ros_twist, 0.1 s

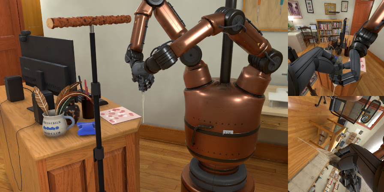R 354 -294 273, 88 2 -47, -4 100 -4, 0, tips 12 32 104, 18 44 105, 3 43 106, -11 40 102. L 342 -303 327, -74 -21 -64, -23 97 -5, 0, tips 13 -31 105, 18 -42 105, 3 -42 105, -11 -41 103. Camera 1413 154 598, -88 -37 -30, -38 92 -1

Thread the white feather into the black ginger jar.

right_twist: {linear: {x: 0.000, y: 0.000, z: 0.000}, angular: {x: 0.00, y: 0.00, z: 0.00}}
right_gripper: {position: 0.001}
right_thumb: {thumb_x: 0.000, thumb_y: -0.032, thumb_z: 0.006}
right_index: {index_x: 0.002, index_y: 0.023, index_z: 0.005}
right_middle: {middle_x: -0.001, middle_y: 0.022, middle_z: 0.006}
right_ring: {ring_x: 0.001, ring_y: 0.027, ring_z: 0.001}
left_twist: {linear: {x: 0.000, y: 0.000, z: 0.000}, angular: {x: 0.00, y: 0.00, z: 0.00}}
left_gripper: {position: 0.000}
left_thumb: {thumb_x: 0.000, thumb_y: 0.000, thumb_z: 0.000}
left_index: {index_x: 0.000, index_y: 0.000, index_z: 0.000}
left_middle: {middle_x: 0.000, middle_y: 0.000, middle_z: 0.000}
left_ring: {ring_x: 0.000, ring_y: 0.000, ring_z: 0.000}
